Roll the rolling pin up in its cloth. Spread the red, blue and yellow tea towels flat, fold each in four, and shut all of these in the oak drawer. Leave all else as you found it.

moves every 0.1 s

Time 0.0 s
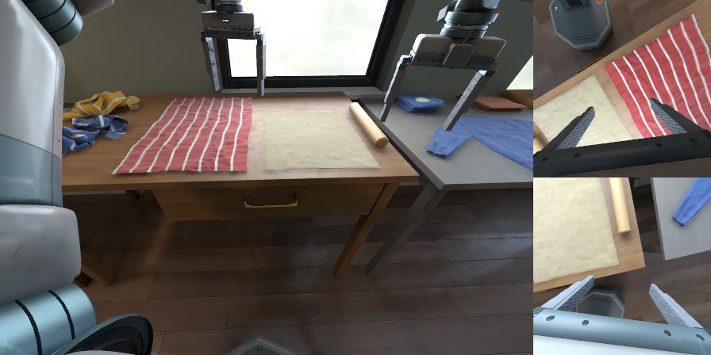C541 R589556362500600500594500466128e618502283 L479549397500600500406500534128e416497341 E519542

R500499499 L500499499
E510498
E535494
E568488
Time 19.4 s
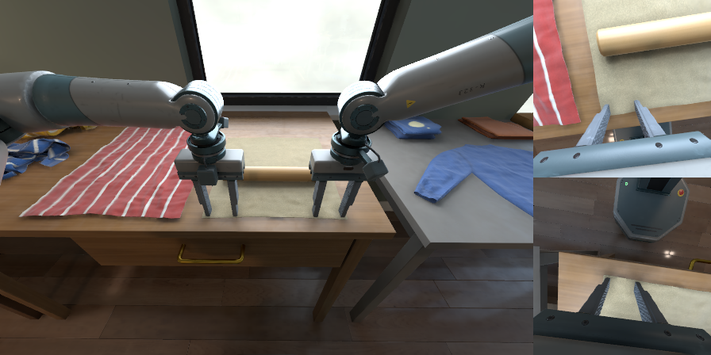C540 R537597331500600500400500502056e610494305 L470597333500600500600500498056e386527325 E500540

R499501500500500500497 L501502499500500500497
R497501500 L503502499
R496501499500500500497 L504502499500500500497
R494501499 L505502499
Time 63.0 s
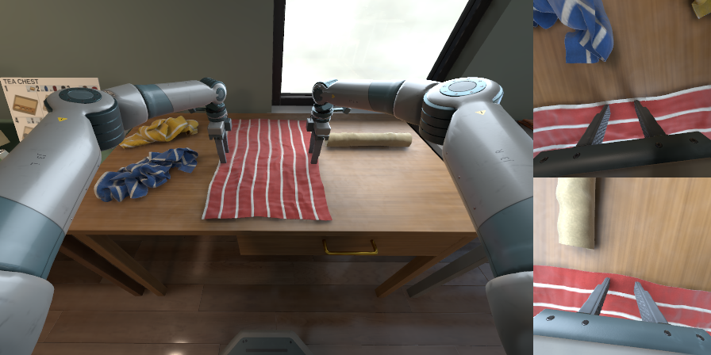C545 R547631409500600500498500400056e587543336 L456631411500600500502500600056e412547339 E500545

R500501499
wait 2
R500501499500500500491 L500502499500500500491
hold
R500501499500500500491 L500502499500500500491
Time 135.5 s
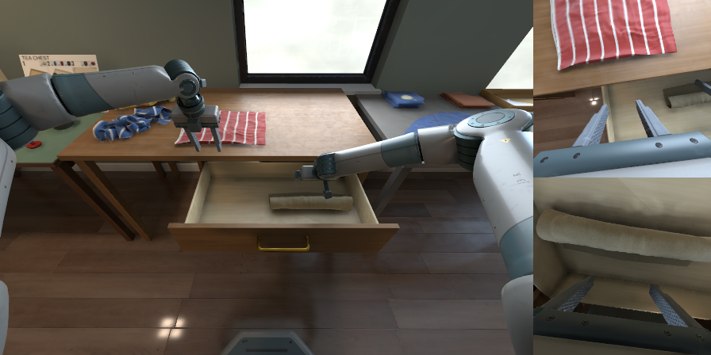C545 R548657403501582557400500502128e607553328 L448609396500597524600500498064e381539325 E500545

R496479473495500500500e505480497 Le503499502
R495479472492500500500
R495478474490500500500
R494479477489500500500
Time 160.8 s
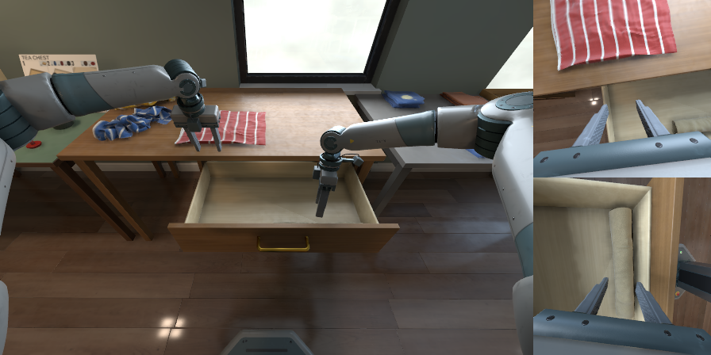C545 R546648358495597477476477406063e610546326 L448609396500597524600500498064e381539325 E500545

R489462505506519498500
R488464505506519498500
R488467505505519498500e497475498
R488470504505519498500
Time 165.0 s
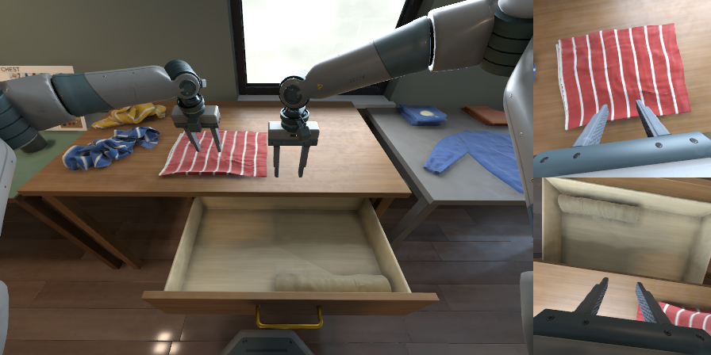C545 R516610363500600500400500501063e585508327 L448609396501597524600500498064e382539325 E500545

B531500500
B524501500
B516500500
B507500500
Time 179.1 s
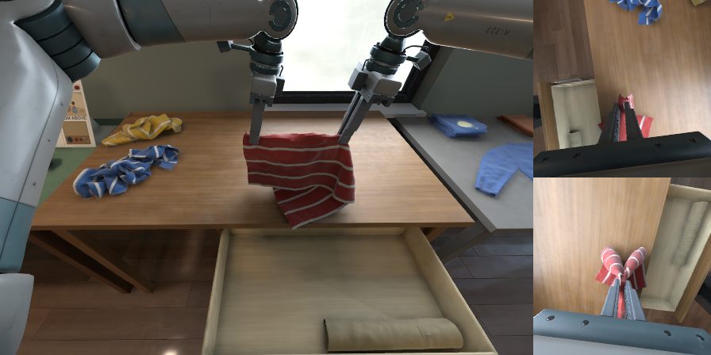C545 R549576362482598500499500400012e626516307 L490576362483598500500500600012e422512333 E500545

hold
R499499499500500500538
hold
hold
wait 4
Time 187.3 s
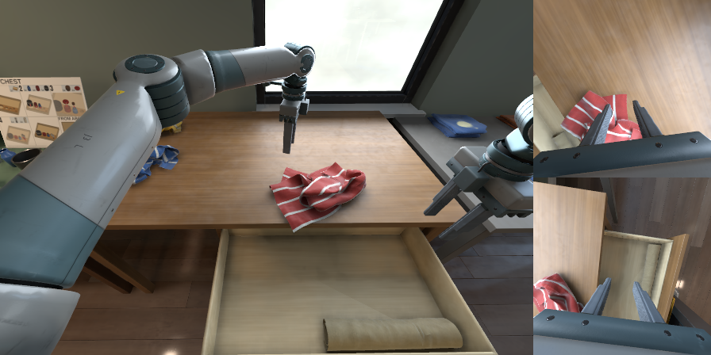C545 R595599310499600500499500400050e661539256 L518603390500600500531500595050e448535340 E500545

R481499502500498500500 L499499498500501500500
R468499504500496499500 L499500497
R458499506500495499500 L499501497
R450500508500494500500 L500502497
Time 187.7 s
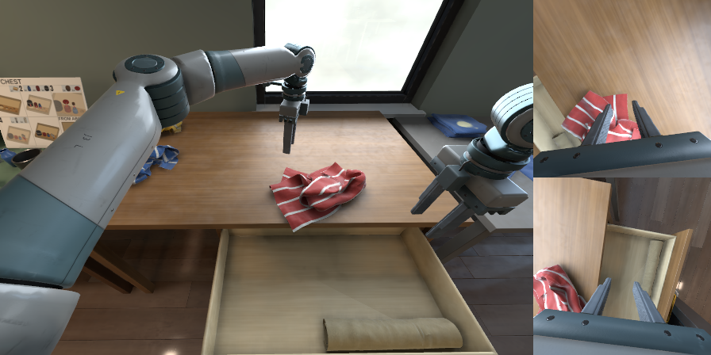C545 R586599312500600500503500400050e657534266 L518603390500600500532500595047e448535340 E500545

R447501509500494501500 L500503496500501500500
R446503510500494501500 L500504496
R446503512500493501500e464479555 L500506496
R445504513500493501500 L500507496
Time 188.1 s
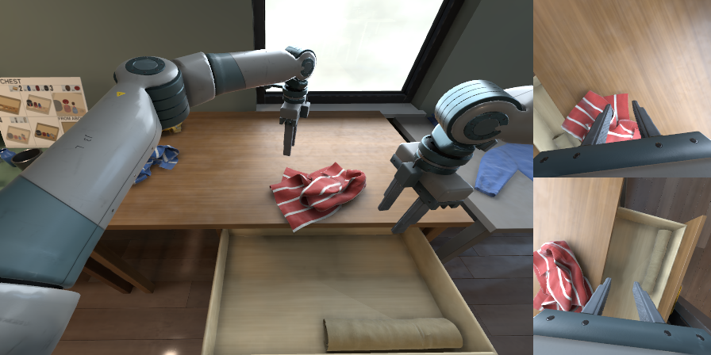C545 R568600316500600500510500401050e647526285 L518605389499600500533500595047e448536340 E500545

R446505515500493500500 L499508496500501499500
R446506515501493500500 L499509496
R447507517501493501500 L500510496500501500500
R448508518501492501500e454496544 L500511495500501500500
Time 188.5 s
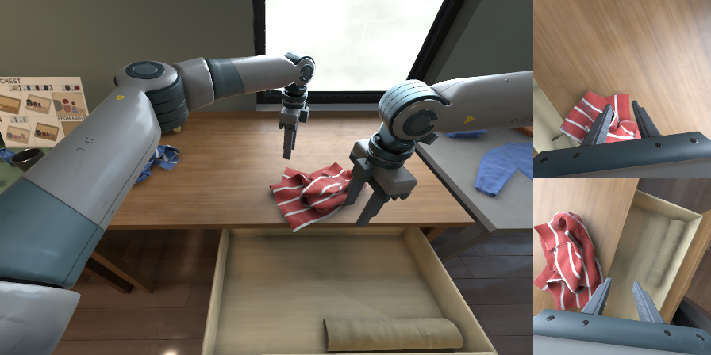C545 R550602321501600500519500402050e632521304 L518608388500600500534500594047e447537341 E500545

R450510519500492501500e452499541 L501512495
R451514520500493501500e453503538 L500514496500501500500
R453519521500493501500e455509535 L500517496
R457525522501494501500 L500519496500501500500
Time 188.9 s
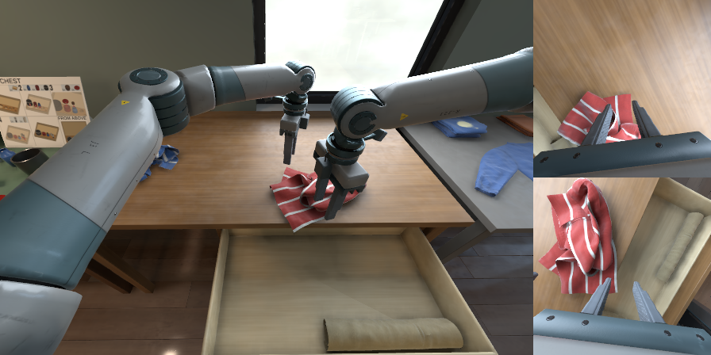C545 R534607329500600499527499404050e615521318 L519613387500600500535500594047e447540341 E500545

R462530522501494500500 L500520496501501500500
R466533522501494500500 L500520496
R470532521501495500500 L500520497500501500500
R475528518501496501500 L500517497
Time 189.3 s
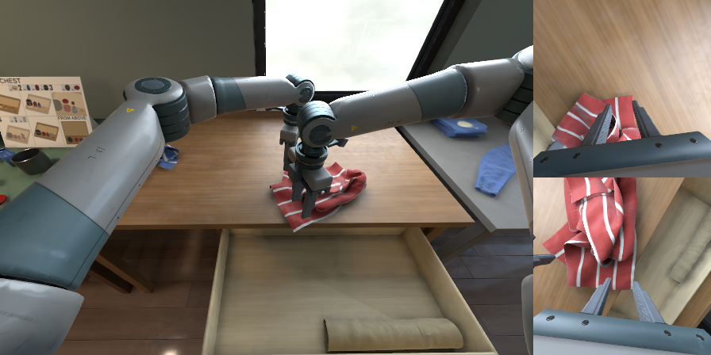C545 R522618337500600499534499406050e602528327 L519620386499600500536500593047e447544341 E500545

R482521513501497501500 L500513497e503508500
R489513507 L499508498e503503500
R495505503 Le502503500
hold
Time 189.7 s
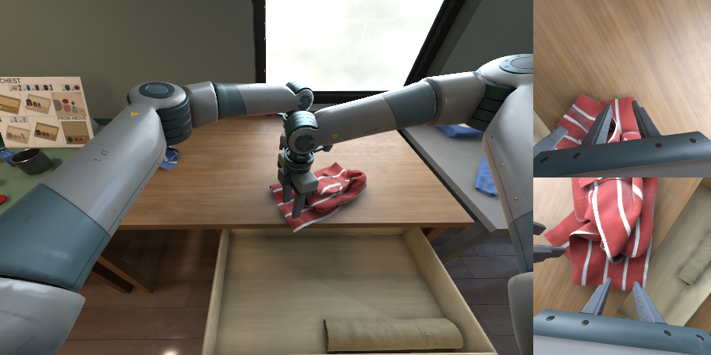C545 R517624341500600500537500407050e598533330 L519625385499600500536500593047e447546341 E500545

hold
hold
hold
hold
R499502499 L500502499
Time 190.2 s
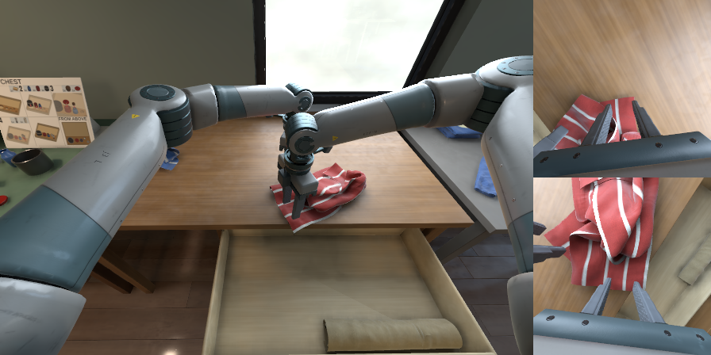C545 R517625341499600500537500407050e598533331 L519625385499600500536500593047e447547341 E500545

R499506499 L500506498
R499512499 L499511498
R499515500 L499515498
R499515500 L499515498
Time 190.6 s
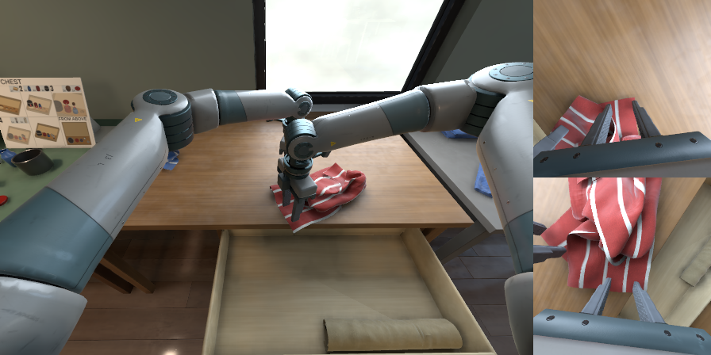C545 R517629341500600500536500407050e597536331 L519630385499600500536500593047e447549341 E500545

R499512500 L499512498
hold
hold
L499502499
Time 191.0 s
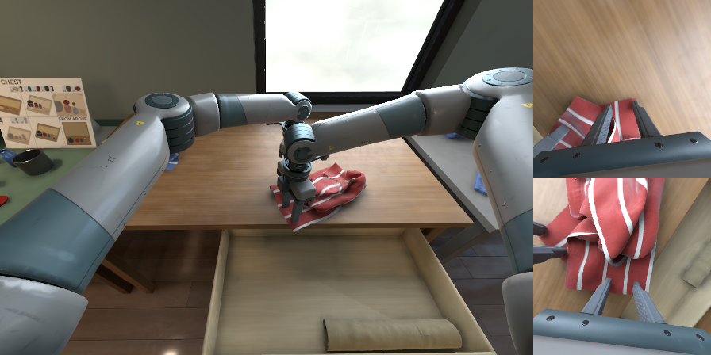C545 R517631341500600500537500407050e597538332 L519631385499600500536501593047e447551342 E500545

hold
hold
R500501499500499500490 L499502499501501500490
R500501499500499500490 L499502499501501500490
R500501499500500500490 L499502499501500500490
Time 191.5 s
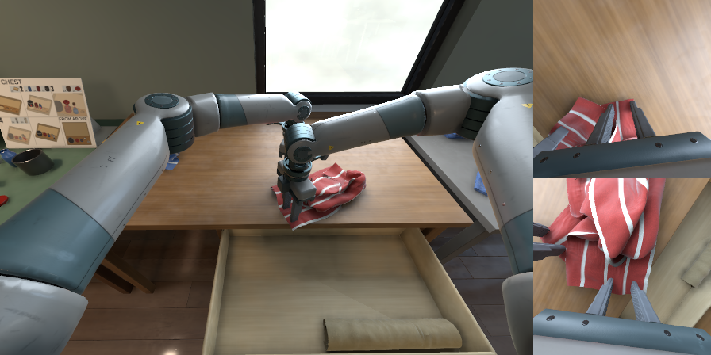C545 R517631341499600500537500407032e597538332 L519631385500600500537500593037e447551342 E500545

R500501499500500500490 L499502500500500500490
R500501499500500500490 L499502500500500500490
R500501499500500500490 L499502500501500500490
R500501498500500500490 L499502500501500500490
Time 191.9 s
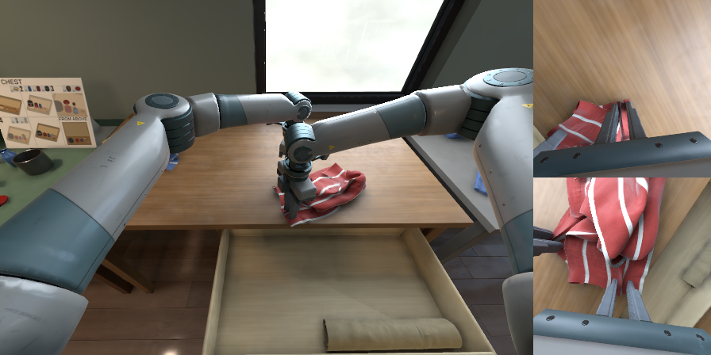C545 R517631342499600500537500407013e597538332 L519631385500600500536500593010e447551342 E500545

R499501498500500500490 L499502500501500500491
R499501498500500499494 L499502499500500500495
R499501499500500499494 L499502499500500500495
hold
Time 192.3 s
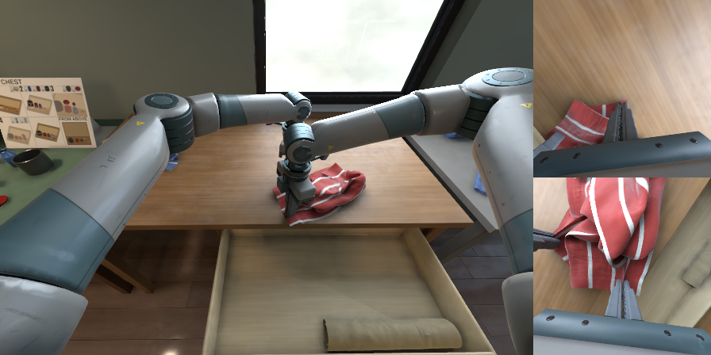C545 R517631342500600500537500407004e597538332 L519631385500600500536500593003e447551342 E500545

R500501498
hold
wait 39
R500493496500502500500 L498493501500497500500
R501483494500504500500 L497483503500494500500e501488499
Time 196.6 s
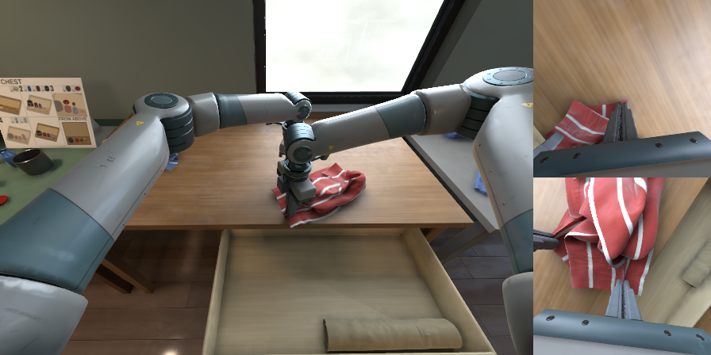C545 R517630341500600500536500407003e597537332 L519631385500600500535501594003e447551341 E500545

R502467492500507500495e506477493 L495468505501490500500
R503456490500509500500 L493456506501487500500
R504450491 L491450507500484499500
R506452495500502499500 L489451508500481499500
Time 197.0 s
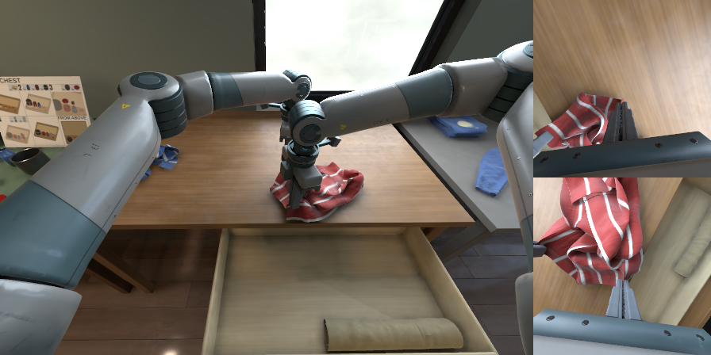C545 R518615338500600501528501404002e600527329 L517615388500600500520500598003e446542341 E500545

R508456500500496498500 L486456510500480498500
R511461503501492497500 L484460510501479498500
R512464505501489497500 L482464510501479498500
R513467507501488498500e509483490 L481466510500479498500e489482497
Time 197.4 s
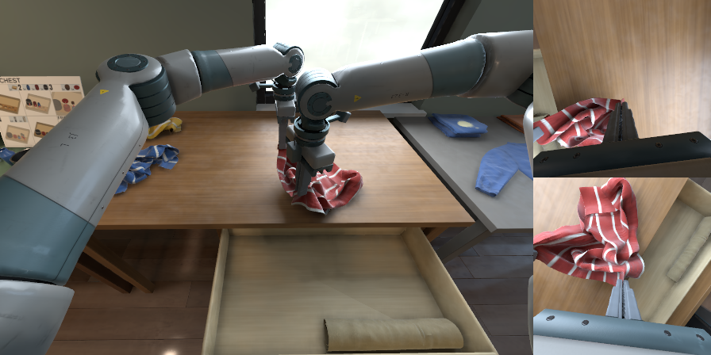C545 R522602339502600501537501407002e603520325 L512602391502600501495499600003e442534340 E500545

R514468509501487498500 L480469510500479497500e487483497
R515470511502487498500 L479470510500479497500
R515471512502487497500 L478471508501479497500
R514472514502487497500 L477471508501479498500
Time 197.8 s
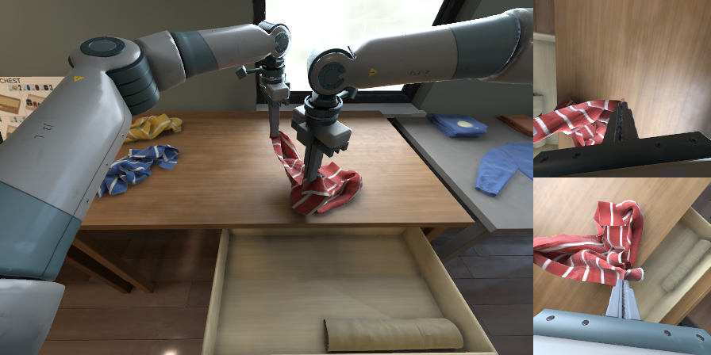C545 R528592344504600504551501414002e606515321 L505592395505600503470499595003e436528339 E500545

R512472514501487497500 L477471506501479498500
R510472514501487497500 L478471504501479497500
R508470516503486497500 L479470502502479497500
R507470517504485497500 L479470500503480496500
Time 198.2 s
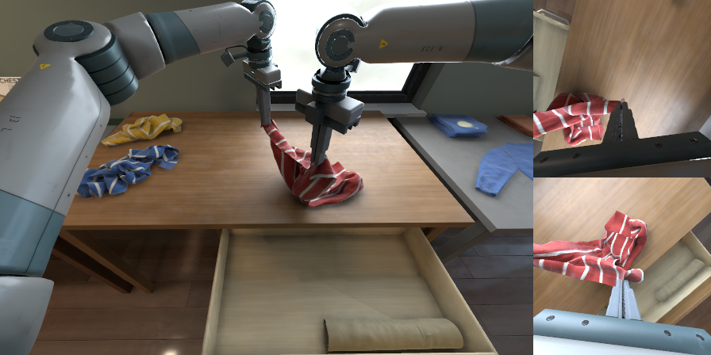C545 R531582349506600506565501424002e608512319 L498582397507600506447499585003e429523338 E500545

R506470519505484496500 L479470500504480496500e476482492
R505470522506484496500 L478471500505480496500e474481490
R504470525507484496500 L478471500505480496500
R504471527507484496500e494490498 L478471500506481496500
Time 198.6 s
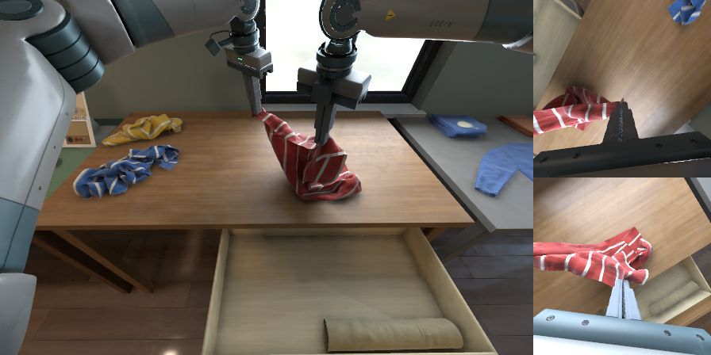C545 R533572357509599514578502438002e607508317 L490572398510599514428498569003e419516335 E500545

R504472530507484496500e493490498 L479470500506481496500
R504471532507484496500 L479471499506480496500
R503471533506484496500 L479471499506480495500
R503470534507484496500 L478470500506480495500
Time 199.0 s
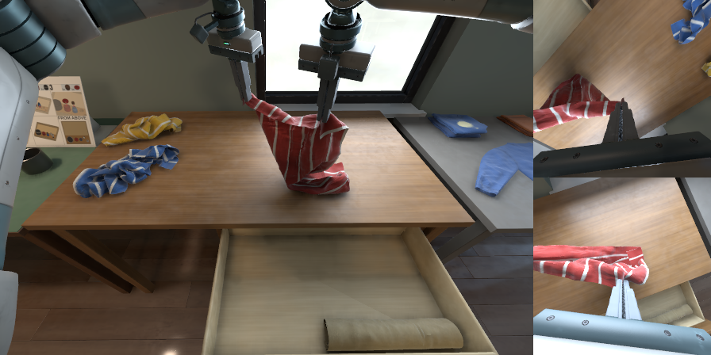C545 R535562369509597523589502454002e605504317 L483562398511597524414497550003e411510330 E500545

R501470535507484496500 L478470500506480496500
R501469536507484496500 L479469500506480496500e486482487
R500468537508484496500 L480468501507481496500
R498467539511484496500 L480467503509483496500
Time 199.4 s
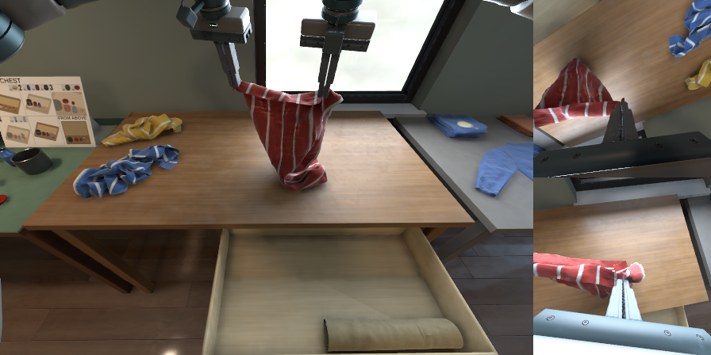C545 R535552381509594532596501472002e603503317 L476552399509594533404499528003e404504325 E500545

R494467541513485497500 L480467507511484497500
R491466543515485498500 L481466511513485498500
R489466545515486498500 L482466514514485498500
R488467544514486498500 L484467515514486499500e497485489
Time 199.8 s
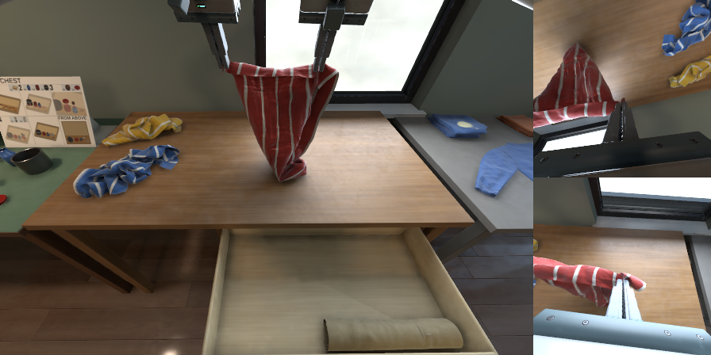C545 R533540397504588548599501489002e599501318 L470541403504587548401499510003e400499321 E500545

R488472537512489498500 L487472513512489499500
R490478528510492499500 L490478510509492499500
R494487516507495500500 L494486506506495499500
L497493502
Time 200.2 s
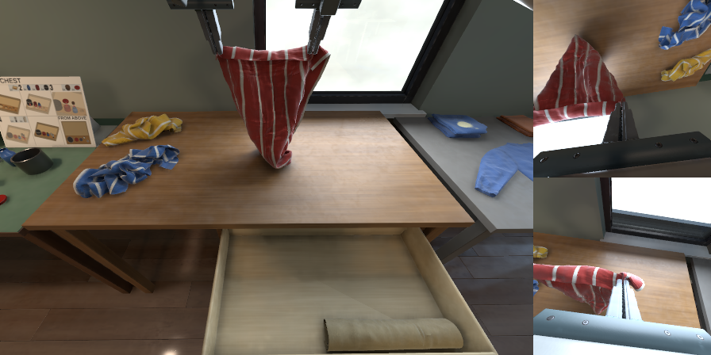C545 R530534406501582557600500499002e596500319 L466534407501582557400500501003e399495318 E500545

R499498501501499500500
hold
hold
hold
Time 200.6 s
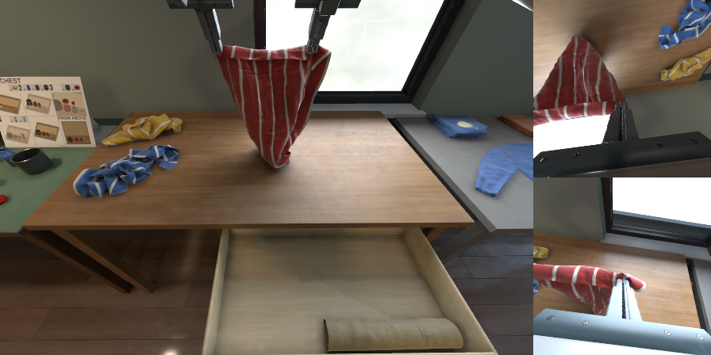C545 R530534407500582557600500499002e596501319 L466534407500582558400500501003e399495318 E500545

hold
hold
R501499498 L501499499
hold
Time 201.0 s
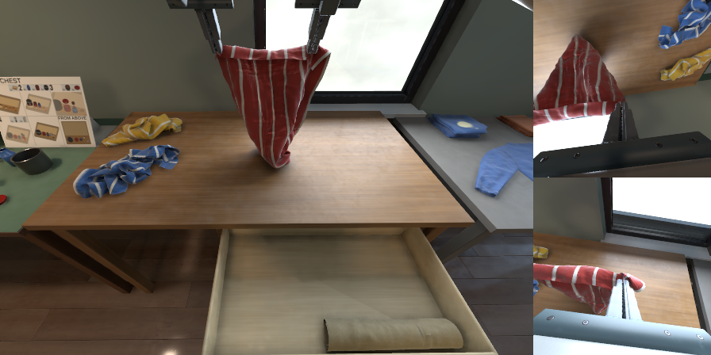C545 R530534406500582557600500499002e596501319 L466534407500582558400500501003e399495318 E500545

hold
Re499498500 L501498498
R500495499 L500495498
R500490499e499491500 L500490498e503492502
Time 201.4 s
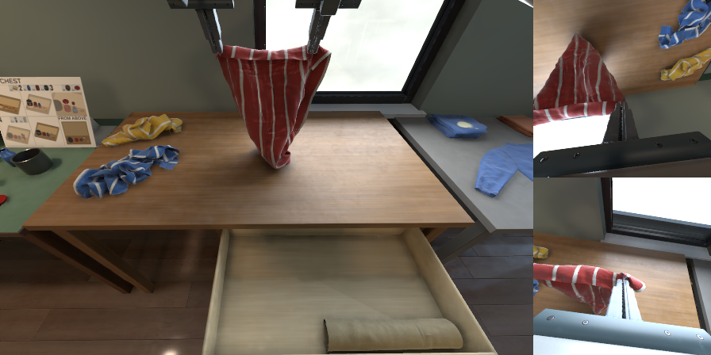C545 R530534406500582557600500499002e596500319 L466534407500582558400500501003e399495318 E500545

R500484498e499486501 L500484499e503486502
R500478498e499480502 L500478499e503479502
R501473498e499477502 L500473498e503477502
R500469499e497475501 L500469498e504475502
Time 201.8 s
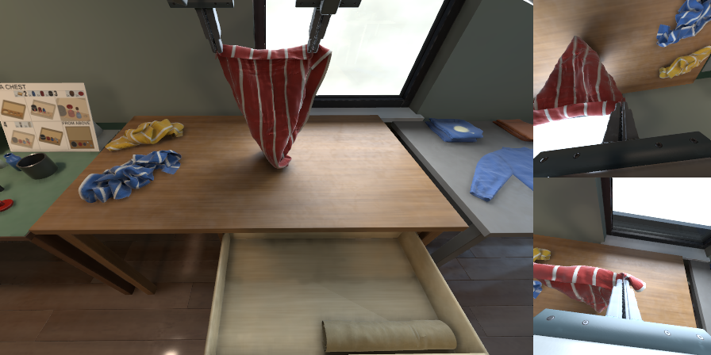C545 R530533406500582557600500499002e596501319 L466533407500582558400500501003e399496317 E500545

R500469499e497475501 L500469498e504475502
R500471499e497476502 L500471499e504476502
R500473499e498477502 L500473499e503477503
R500473499e499477502 L500473499e503477503
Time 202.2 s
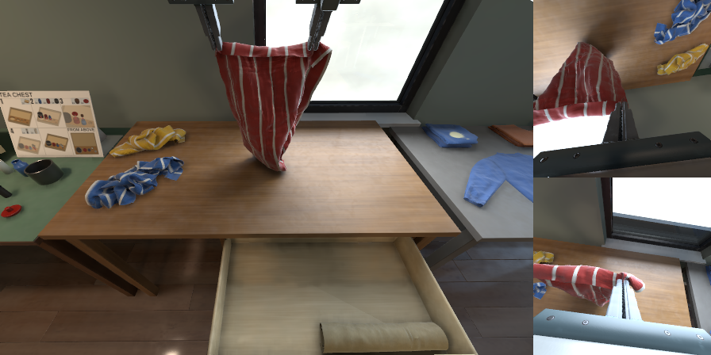C545 R530532406500582557600500499002e595500318 L466532407500582558400500501003e400495317 E500545

R500472498e498476502 L500473499e503476503
R500473498e499476502 L500474498e503476503
R500473498e499476502 L500473498e503476503
R500474499e499476502 L500474498e503476503
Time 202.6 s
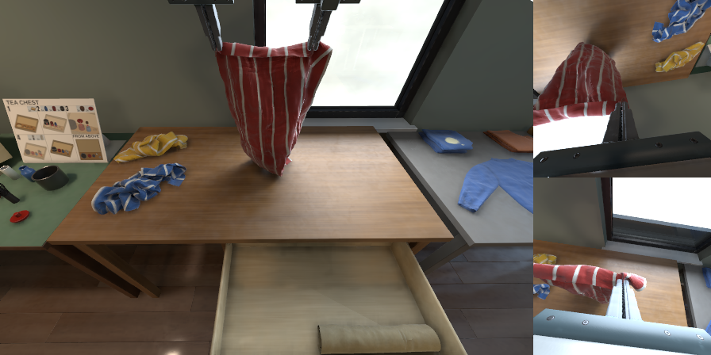C545 R530532406500582557600500499002e595500318 L467532407500582558400500501003e400495317 E500545

R500473499e498476502 L500472499e503476503
R500473499e499476502 L500474499e503476503
R500472498e499475502 L500472498e503475503
R500472498e499475502 L500472498e503475502
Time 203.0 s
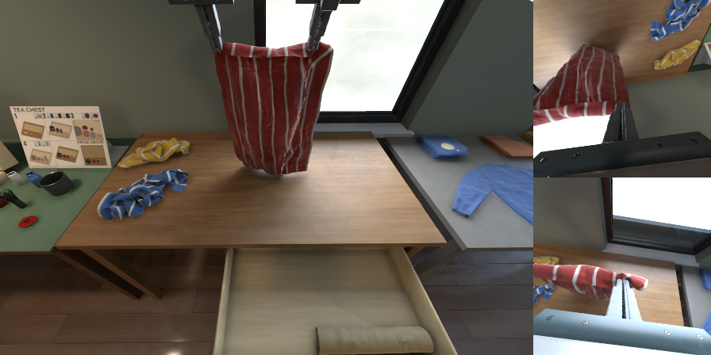C545 R530532406500582557600500499002e595500318 L467532407500582558400500501003e400495317 E500545

R500473498e499476502 L500473498e503476502
R500473498e498477502 L500473498e503476503
R500474499e498476502 L500474499e503476503
R500474499e499476502 L500474499e503476503
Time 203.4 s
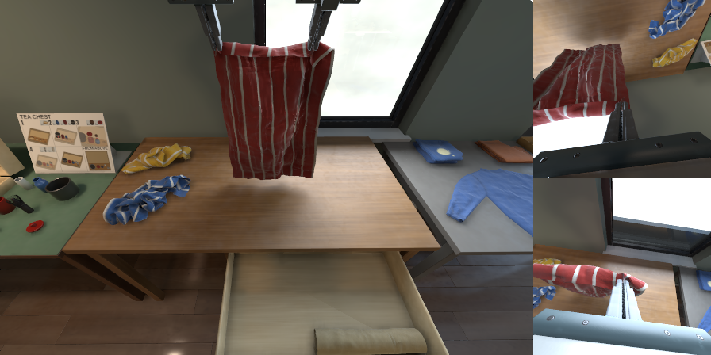C545 R530532406500582557600500499002e596500318 L467532407500582558400500501003e400495317 E500545

R500473499e498476502 L500473499e503476503
R500473498e498476502 L500473498e503476503
R500473498e498476502 L500473498e503476503
R500473498e498476502 L500473498e503476503
